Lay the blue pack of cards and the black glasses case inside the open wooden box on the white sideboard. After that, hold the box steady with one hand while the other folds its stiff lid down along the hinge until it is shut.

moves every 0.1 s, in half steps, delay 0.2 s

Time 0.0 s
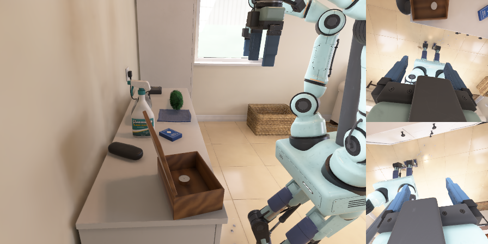C523 R577535525500600500493500600094e642497494 L552523410500600500493500600094e618498400

hold
R500494500e503496507 L500494500e498494489
R498478500e507484519 L498478500e493478470
R496458499500500502500e508466526 L496458499e488460453
R494442499e507454528 L494440499500500502500e485446447
R494438499e504452525 L494434499e482442448
R496442499e503454521 L496440499e484442451
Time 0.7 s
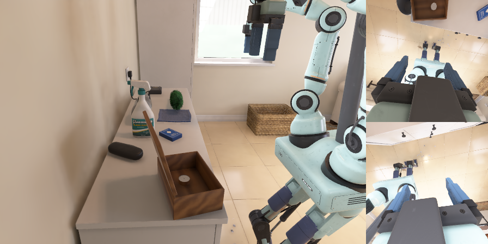C523 R577530525499600500493500600094e643495496 L552518410500600500493500600094e617495396

R502452502e504458515 L500452500e487446447
R504468501e507464509 L504470501e491450444
R506486501500500498500e507480509 L504488501500500498500e493470456
hold
hold
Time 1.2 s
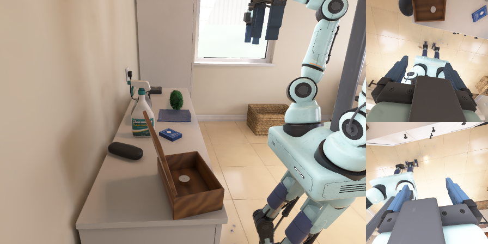C523 R577519525499600500493500600094e644485500 L551507410499600500493500600094e613483385

hold
hold
hold
R475518492500504500500 L491520482503504507500
R460538485502510502500 L494542466506510515494
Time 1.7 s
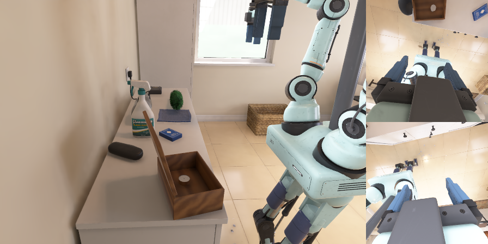C523 R578519526500600500494500600094e644484501 L552507410500600500493500600094e613482382

R439562475503516507500 L497566447507518528500
R425576467503520509500 L493580434508522534494
R413584465502522511500 L488590427510524536500
R410588466503524509500 L487592425510524536497
R410588468502524511500 L488592425512524539500e564580377
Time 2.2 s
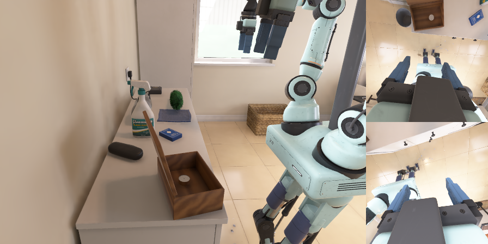C523 R566530521497600502503499600094e641483501 L551519401484599505504496600083e620485367

R412588467504524511500 L492592426512524539496e566590386
R412588467504524511500 L492592426510526538500e565600395
R410586466504524511500 L492592426510524538496e568606410
R410588468502524511500 L490590427510524538500e567616418
R410588466502524511500 L492590428510524536496e563628426
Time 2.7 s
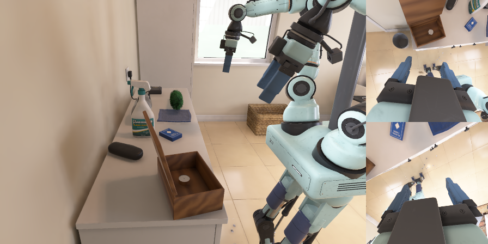C523 R547549514491599506522497598094e628482504 L548540384459589518525492597072e635502341

R410588466502524511500 L492590428510524536500
R410588466503522509500 L494590428510524536496
R410586468502522511500 L494590428510524538500
R410586468504522511500 L496586430510524536500
R408586468504524511500 L494578438509522532500e544622491
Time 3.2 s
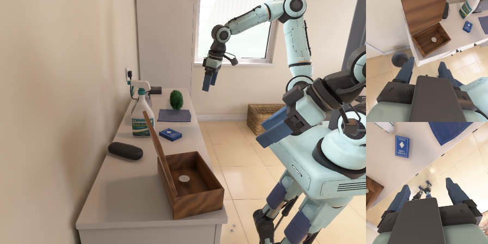C523 R528569506486599509539497592094e608485510 L547560368441573534544494589064e649531325

R408588466504524511500 L497564449506516525500e534576504
R408588468504524511500 L498540467503510517500e525534506
R410590468504524511500 L500518486501504508497
R412588469502524511500
R414584469502522511500
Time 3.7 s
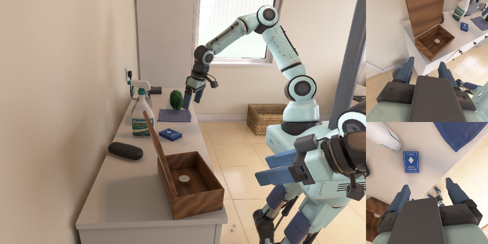C523 R508588499481597515555498584094e584495514 L546574357433557547557499582064e658555322

R421574474503520509500
R435562479505516507500
R459536489503510505500
R481516495
hold
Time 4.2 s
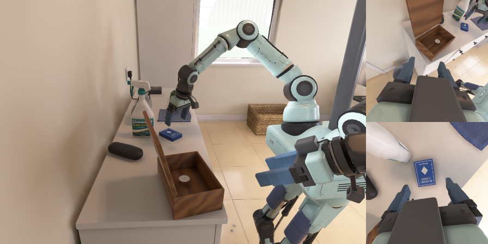C523 R492605493478595520567500574094e564509508 L546574357432557546557500582061e659555323

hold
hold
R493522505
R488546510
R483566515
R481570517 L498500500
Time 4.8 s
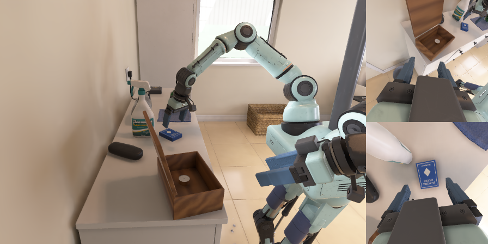C523 R490606493477595521567500574094e562511507 L546574357432557546557500582061e659555323

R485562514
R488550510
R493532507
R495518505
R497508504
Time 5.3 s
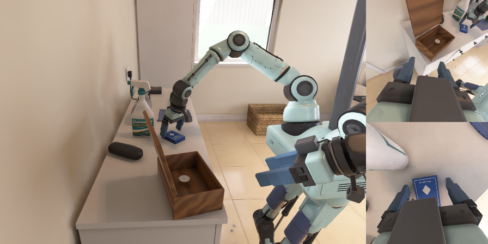C523 R487620496478595521568500574094e556520506 L546574357432557546557500582061e658555322

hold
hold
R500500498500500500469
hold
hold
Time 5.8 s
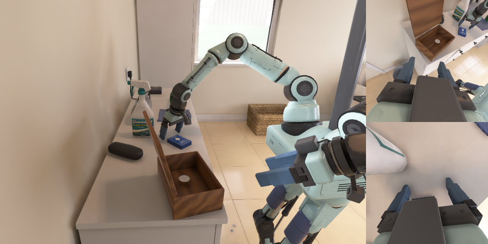C523 R486623497478595521568500574094e555521506 L546574357432557546557500582061e658555322

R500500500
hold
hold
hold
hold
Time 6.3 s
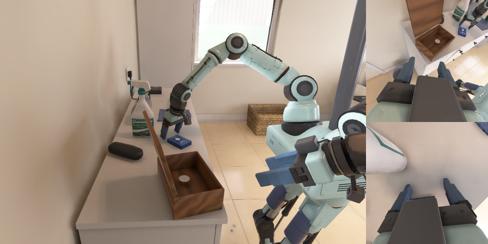C523 R486623496478595521568500574082e555521506 L546574357432557546557500582061e658555322

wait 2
R503478496500500500531
R508458491500502500500
R519442471
R535446447500504500500e522456488
R550460423500504500500e520458477
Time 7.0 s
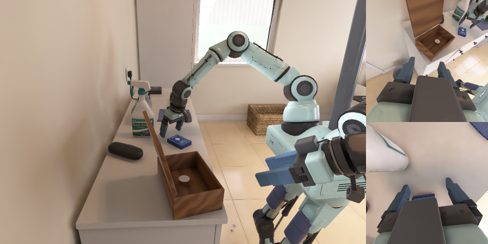C523 R487618495478595521568500573094e556519506 L546574357432557546557500582061e658555322

R557478414e513466470
R552504424
R538524446500502500500
R517538474
R501546494
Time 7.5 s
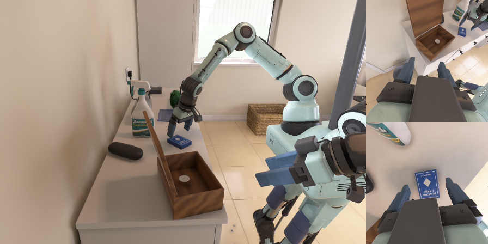C523 R497613480478595521569500572094e560511501 L546574357432557546557500582061e658555323

R493542505
R493534507
R493522507
R495514505
R498508502
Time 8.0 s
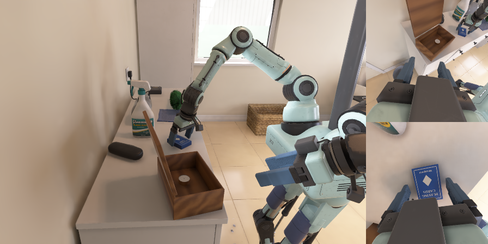C523 R497621478478595521570500572094e556515498 L546574357432557546557500582061e658555323

hold
R500502500
R500500500500500500469
hold
hold
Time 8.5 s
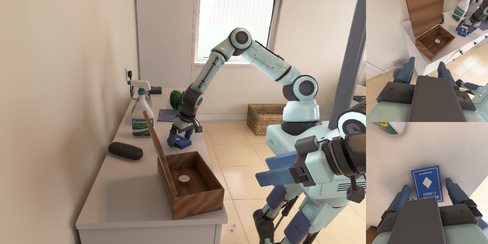C523 R497623479478595521570500572094e555516498 L546574357432557546557500582061e658555323

hold
hold
R500500500500500500497
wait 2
R500478500
R501452496500498500500
R501424480500494500500
R505412460500486500500
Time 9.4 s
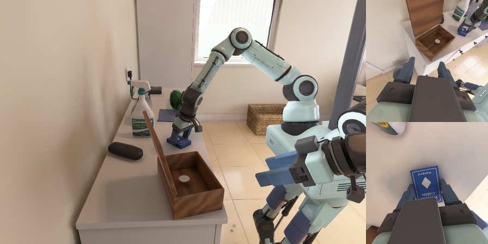C523 R497621479478595521570500571065e556516498 L546574357433557546557500582061e658555323

R509422426500474500500
R513438401500466500500e512480478
R514454381500458500500
R515460377500458500500
R513464374500456500500
